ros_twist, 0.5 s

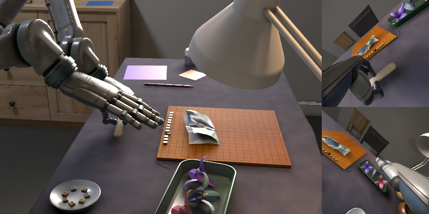R 596 -3 877, 12 4 -99, 95 29 13, 27, tips 56 104 74, 27 140 92, 5 151 96, -18 142 92, -40 120 81. L 487 244 754, -1 1 -100, -93 -35 0, 0, tips 18 -30 104, 20 -58 103, 7 -32 73, -8 -29 67, -17 -31 59. Camera 964 -618 1255, -35 84 -42, 92 39 0

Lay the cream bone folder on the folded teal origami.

right_twist: {linear: {x: 0.000, y: 0.000, z: 0.000}, angular: {x: 0.00, y: 0.00, z: 0.00}}
right_gripper: {position: 0.027}
right_thumb: {thumb_x: 0.000, thumb_y: 0.000, thumb_z: 0.000}
right_index: {index_x: 0.000, index_y: 0.000, index_z: 0.000}
right_middle: {middle_x: 0.000, middle_y: 0.000, middle_z: 0.000}
right_ring: {ring_x: 0.000, ring_y: 0.000, ring_z: 0.000}
right_little: {little_x: 0.000, little_y: 0.000, little_z: 0.000}
left_twist: {linear: {x: 0.005, y: 0.001, z: 0.023}, angular: {x: 0.00, y: 0.00, z: 0.00}}
left_gripper: {position: 0.000}
left_thumb: {thumb_x: 0.000, thumb_y: 0.000, thumb_z: 0.000}
left_index: {index_x: 0.000, index_y: 0.000, index_z: 0.000}
left_middle: {middle_x: 0.000, middle_y: 0.000, middle_z: 0.000}
left_ring: {ring_x: 0.000, ring_y: 0.000, ring_z: 0.000}
left_little: {little_x: 0.000, little_y: 0.000, little_z: 0.000}
